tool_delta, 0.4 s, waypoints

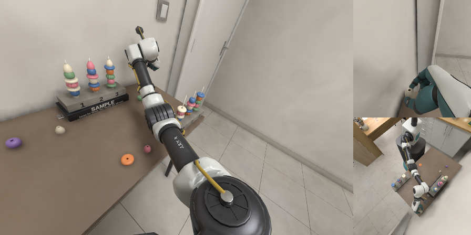R -115 297 765, -48 77 41, 65 0 76, 10, tips 15 30 124, 15 65 125, 7 44 66, -10 40 58, -21 40 53. Base. Head -60 33. Camera 426, 15 63 76, 97 -23 0

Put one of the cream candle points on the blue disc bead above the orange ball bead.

R536472426506501494490t501511497i501488497m500501497r500501498l500501499 B500501500
